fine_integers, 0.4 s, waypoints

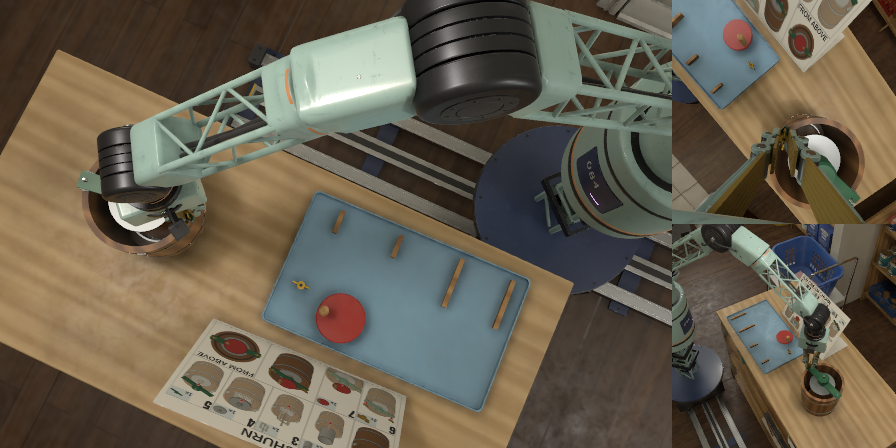R 897 -219 237, 0 0 -100, 100 -4 0, 15. Base. Camera 738 70 1506, -6 -13 -99, -93 37 1
89680,-21875,23669,-22641,-21713,5,1466,0,0,0

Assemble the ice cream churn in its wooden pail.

89781,-21987,23690,-28377,-13450,-61,7,-12,9,8
